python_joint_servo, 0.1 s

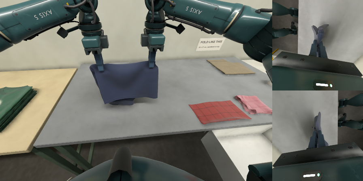R joints 108 25 -89 79 -76 102 -35, 510 -113 1126, 0 0 -100, -100 0 0, 5. L joints 105 22 -84 77 -78 104 -32, 507 93 1125, -1 -1 -100, 100 1 -1, 7. Torso joints 405. Base. Head -6 42. Camera 114 -8 1340, 74 -8 -67, -10 -99 0
right.servo_j([1.880, 0.439, -1.547, 1.371, -1.323, 1.777, -0.609])
right.gripper.move(0.005)
left.servo_j([1.831, 0.390, -1.473, 1.351, -1.356, 1.807, -0.558])
left.gripper.move(0.007)
torso.move(0.405)
base.move(0.000, 0.000, 0.000)
head.move(-0.105, 0.734)

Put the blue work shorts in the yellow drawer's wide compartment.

right.servo_j([1.881, 0.443, -1.545, 1.377, -1.322, 1.776, -0.605])
right.gripper.move(0.000)
left.servo_j([1.833, 0.390, -1.472, 1.355, -1.356, 1.808, -0.556])
left.gripper.move(0.005)
base.move(-0.039, -0.023, 0.002)
